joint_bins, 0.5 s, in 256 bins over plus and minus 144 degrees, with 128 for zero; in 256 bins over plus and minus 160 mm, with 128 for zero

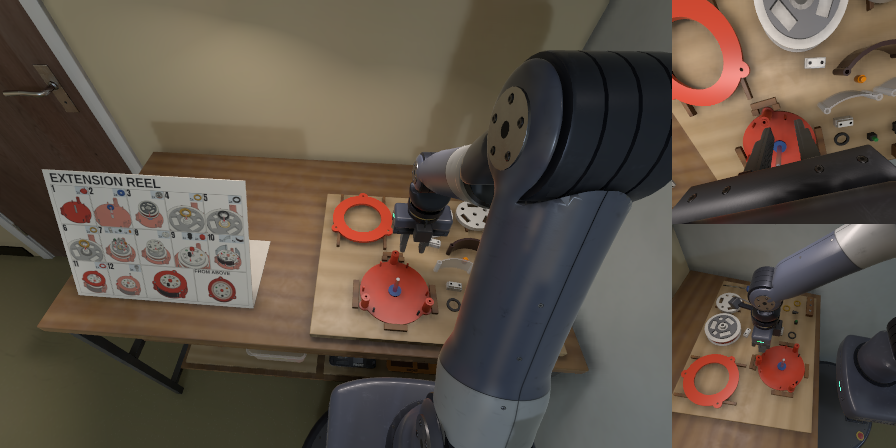R joints -2 30 102 0 48 2, 447 17 904, 0 0 -100, 0 -100 0, 32. Torso joints 491. Base. Camera 16 159 1511, 62 5 -78, 7 -100 0

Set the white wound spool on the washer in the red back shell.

133 140 107 128 137 122 73 128 128 128 128
